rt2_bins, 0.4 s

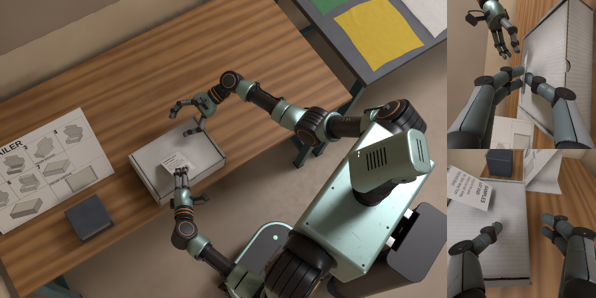R 637 -52 938, 32 79 -53, 95 -28 15, 60, tips 0 -39 146, 12 38 147, -12 39 146. L 513 84 961, 61 -72 -32, -38 9 -92, 0, tips 0 11 144, 12 -3 145, -12 -5 145. Base. Camera 160 475 2476, 18 -33 -93, -79 -61 6

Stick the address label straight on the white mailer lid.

0 128 119 129 127 120 128 133 128 128 128 128 128 128 128 128 128 140 116 129 127 126 128 255 128 127 128 128 129 128 128 129 128 128 128 128
